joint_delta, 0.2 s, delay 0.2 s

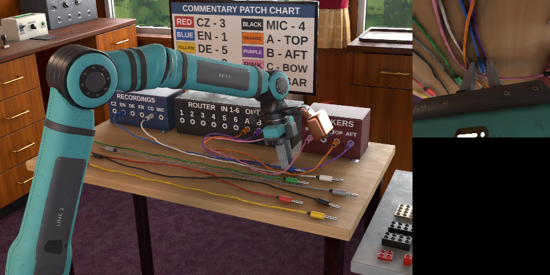R joints 7 16 93 -13 67 74, 810 -138 23, 5 -22 -97, 97 24 0, 21. Camera -293 -977 648, 64 68 -36, 71 -70 -5

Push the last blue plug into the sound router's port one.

R504503500500496496494
